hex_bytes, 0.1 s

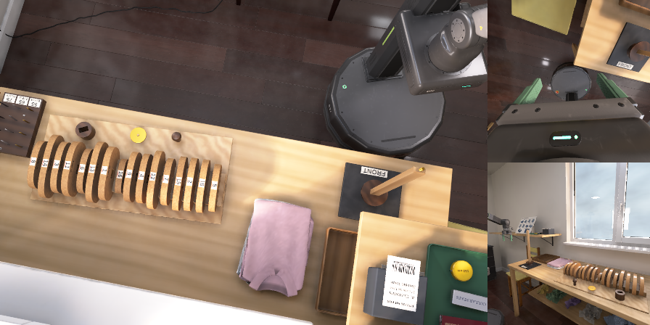R 762 1177 244, 0 100 0, -99 0 -14, 110. Base. Camera 1478, 1 98 21, 100 -1 0

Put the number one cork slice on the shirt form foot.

7F97FF7FD80080080000075C696844
